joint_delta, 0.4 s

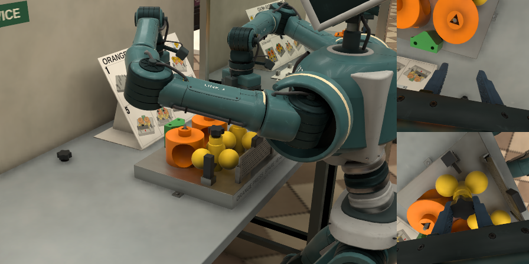R joints 106 23 -90 120 -73 89 -150, 310 -31 150, -1 -1 -100, -92 39 1, 35. L joints 105 32 -86 89 -78 102 -119, 483 140 209, 0 0 -100, -4 100 0, 54. Torso joints 364. Base. Camera -236 1103 644, 47 -79 -40, -86 -52 1

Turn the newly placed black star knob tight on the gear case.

R519503481499506482775465 L500499500498500500499500 B500500500
